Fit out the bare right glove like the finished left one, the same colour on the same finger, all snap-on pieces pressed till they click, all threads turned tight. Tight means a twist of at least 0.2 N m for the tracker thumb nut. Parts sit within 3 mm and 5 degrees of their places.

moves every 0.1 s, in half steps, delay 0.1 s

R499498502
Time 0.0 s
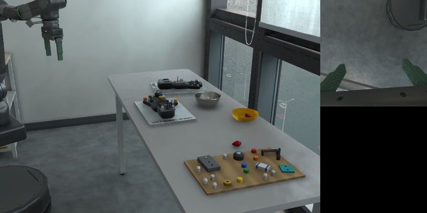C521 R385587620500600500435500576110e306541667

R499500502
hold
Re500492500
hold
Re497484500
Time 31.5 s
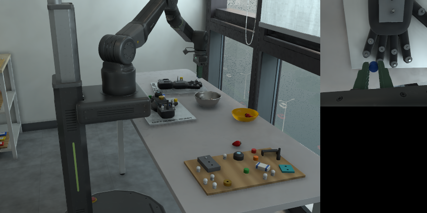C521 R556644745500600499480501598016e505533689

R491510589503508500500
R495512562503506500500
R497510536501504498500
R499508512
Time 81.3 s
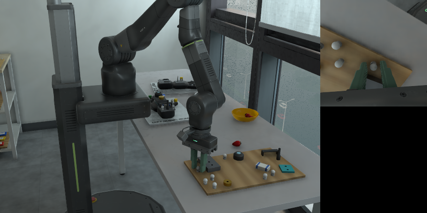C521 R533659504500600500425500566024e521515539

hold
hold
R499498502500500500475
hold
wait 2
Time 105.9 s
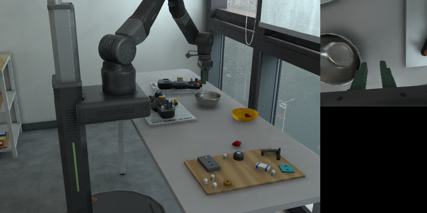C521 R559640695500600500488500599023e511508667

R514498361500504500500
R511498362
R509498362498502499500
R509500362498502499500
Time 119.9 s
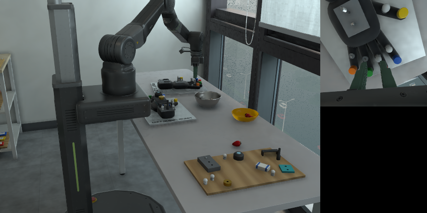C521 R553644742500600500517500599024e504528687

R521480369500494500500
R519486365500494500500
R519490365500494500500
R516492365500494500500
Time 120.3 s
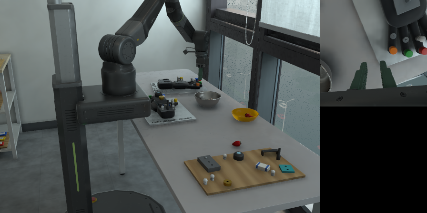C521 R557641717500600501513499599024e508517677

R515494364499494502500
R513494363497492500500
R513496363498492499500
R510498363500492500500
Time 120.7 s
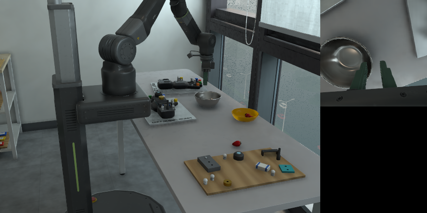C521 R561640685500600500507500600024e514505661

R509498362500492500500
R507498364498492499500
R505500364498492499500
R503500363499492502500
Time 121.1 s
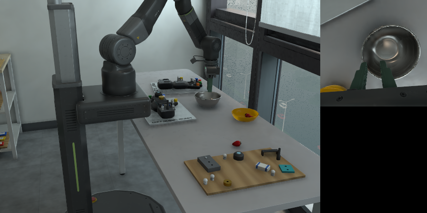C521 R562640660500600500502500600024e519501650

R501502362499492502500
R502502364498492499500
R499502365498492499500
R496502365498490499500
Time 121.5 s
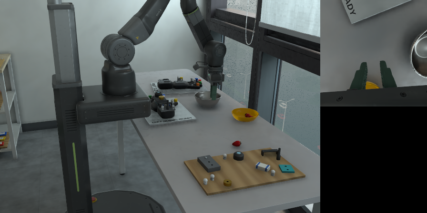C521 R563641627500600500495500600024e526497630

R495504364500490500500
R492504364500492500500
R492504364498492499500
R489504365497492500500
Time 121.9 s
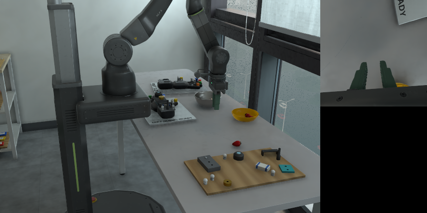C521 R562642602500600501489499599024e530497615

R489504365497492500500
R486504365498492499500
R483506365498492499500
R483506365499492502500
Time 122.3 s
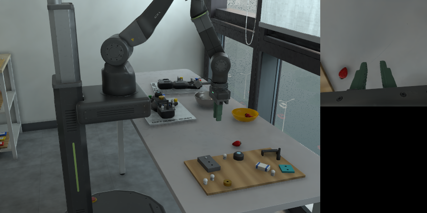C521 R558643569500600501482499598024e531498590

R483508365499492502500
R481508366498492499500
R477508368498492499500
R477508368497492500500
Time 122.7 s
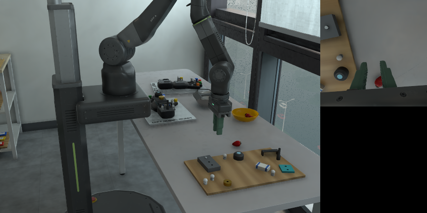C521 R555645544500600501477499597024e530501574

R477508368497494500500
R474510368497494500500
R471512368500494500500
R470514375500494500500
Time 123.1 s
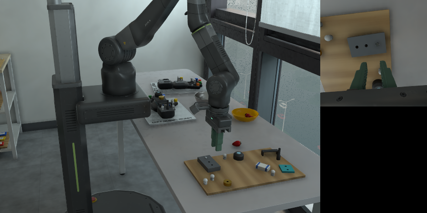C521 R549647516500600500472500596024e526506555

R472514389
R478512414497496500500
R484514439497496500500
R491512465498496499500
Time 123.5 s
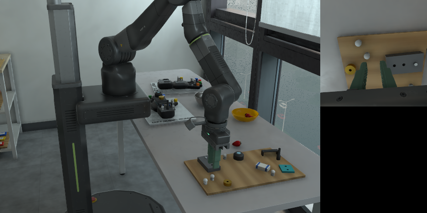C521 R544651493500600500468500595024e520515539

R495508486
R498504499
hold
hold
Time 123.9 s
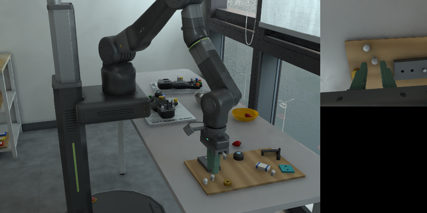C521 R543652491500600500468500595024e520516537

hold
hold
R499500504
R499500507
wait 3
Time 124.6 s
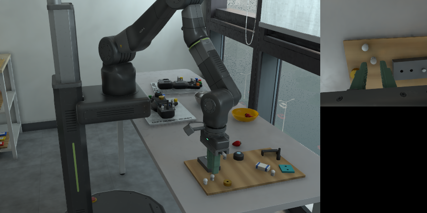C521 R544652492500600500468500595024e521516538

R499514502
R499530502
R499534502
R499524502
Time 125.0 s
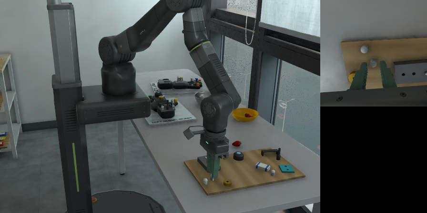C521 R544656492500600500468500595024e522519536

R499514502
R500508500
hold
R499500502
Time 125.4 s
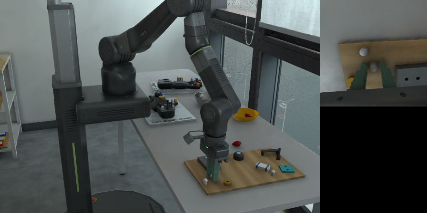C521 R544660492500600500468500595024e523522535

hold
hold
R499498502499500502476
hold
R499498502500500500500
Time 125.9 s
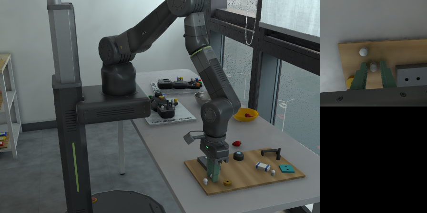C521 R544660492500600500468500595021e523522535

hold
hold
hold
R499494502
R499470502
